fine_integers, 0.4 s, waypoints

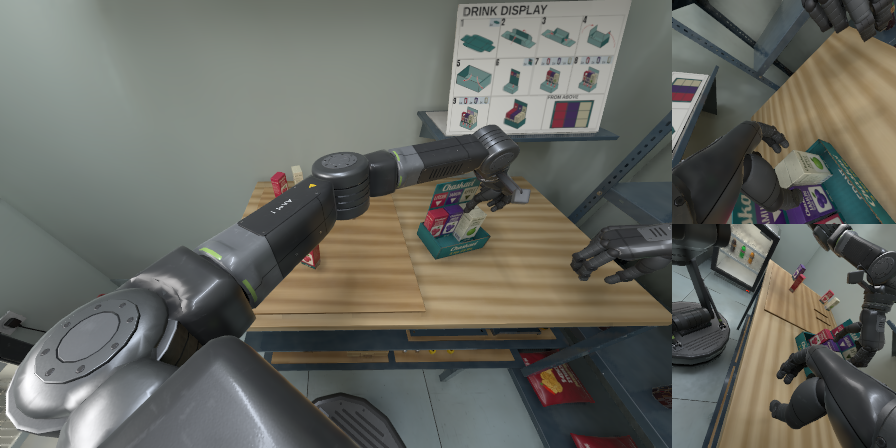R 587 -250 133, 0 0 -100, -26 97 0, 31, tips 15 24 124, 24 70 126, 7 70 126, -10 40 66, -22 39 60. L 681 -12 140, 15 19 -97, -73 68 2, 62, tips 14 -7 124, 24 -84 126, 6 -84 125, -10 -42 59, -21 -40 53. Base. Head 35 43. Camera 77 44 544, 58 41 -70, 57 -82 -2
58729,-24988,13327,4068,-31144,76,3111,1525,2360,12420,2351,6971,12567,692,6972,12578,-1006,4001,6585,-2159,3922,5974,68089,-1183,13989,-11602,26793,1642,6173,1432,-714,12438,2387,-8386,12587,620,-8388,12539,-1031,-4183,5858,-2134,-4010,5287,0,0,0,6024,7537

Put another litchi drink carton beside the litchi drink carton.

58688,-24856,13358,4070,-31143,83,3085,1511,2352,12421,2350,6987,12570,690,6981,12576,-1016,3999,6573,-2125,3934,5920,56366,9677,16537,-8511,27983,1196,7078,1536,-411,12433,2383,-8971,12585,617,-8898,12539,-977,-3996,6513,-2083,-3927,5874,12,-16,-4,6016,7538
